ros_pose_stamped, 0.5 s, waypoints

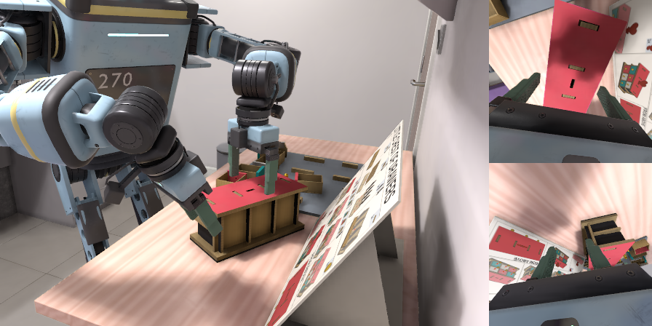R 601 -175 126, 7 49 -87, -99 14 0, 57. L 534 12 128, 0 0 -100, 99 -15 0, 110. Base. Camera 1037 -539 426, -65 68 -33, 72 70 3
right_pose: {position: {x: 0.6007, y: -0.1748, z: 0.1261}, orientation: {x: -0.633, y: 0.731, z: 0.169, w: 0.194}}
right_gripper: {position: 0.0571}
left_pose: {position: {x: 0.5340, y: 0.0123, z: 0.1282}, orientation: {x: 0.758, y: 0.652, z: 0.002, w: 0.001}}
left_gripper: {position: 0.1100}
base: {forward: 0.0000, left: 0.0000, turn_left: 0.000}

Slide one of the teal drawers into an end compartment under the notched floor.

right_pose: {position: {x: 0.6004, y: -0.1744, z: 0.1257}, orientation: {x: -0.630, y: 0.732, z: 0.165, w: 0.201}}
left_pose: {position: {x: 0.4699, y: 0.0964, z: 0.1455}, orientation: {x: 0.686, y: 0.728, z: 0.003, w: 0.003}}
left_gripper: {position: 0.0561}
base: {forward: -0.0007, left: 0.0003, turn_left: 0.000}
